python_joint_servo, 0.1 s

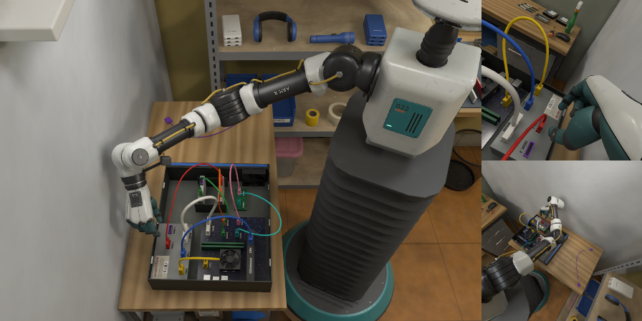R joints 23 55 62 90 -78 -48, 450 -529 171, -3 27 -96, 89 45 9, 17, tips 15 24 125, 15 70 126, 6 43 74, -10 40 66, -22 39 60. Torso joints 445. Base. Camera 833 -87 1215, -54 -25 -81, -42 91 0
arm.servo_j([0.405, 0.965, 1.089, 1.575, -1.360, -0.829])
arm.gripper.move(0.017)
arm.move_thumb(0.015, 0.024, 0.125)
arm.move_index(0.015, 0.070, 0.126)
arm.move_middle(0.006, 0.043, 0.074)
arm.move_ring(-0.010, 0.040, 0.066)
arm.move_little(-0.022, 0.039, 0.060)
torso.move(0.445)
base.move(0.000, 0.000, 0.000)

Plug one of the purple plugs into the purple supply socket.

arm.servo_j([0.388, 0.971, 1.109, 1.569, -1.343, -0.814])
arm.gripper.move(0.018)
arm.move_index(0.015, 0.069, 0.126)
arm.move_ring(-0.010, 0.041, 0.065)
